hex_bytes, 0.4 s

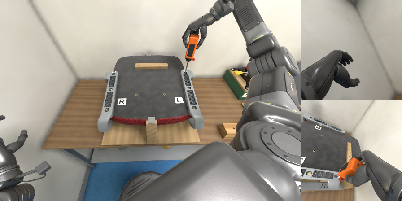R 208 277 591, -2 100 -5, -94 0 35, 36, tips 16 21 124, 24 72 125, 6 72 125, -10 43 56, -22 41 51. L -464 359 185, -39 29 87, 35 93 -15, 60, tips 15 -9 124, 21 -84 125, 4 -84 125, -13 -85 121, -28 -87 109. Base. Head -29 50. Camera 712, 0 77 64, 100 0 0

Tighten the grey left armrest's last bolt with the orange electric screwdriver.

80480280D7FC7FB82EC7D7EE8018078008008008008008008008008008008008008008008008008008005FE800800800800800800800800800800800800800800800800800800800800
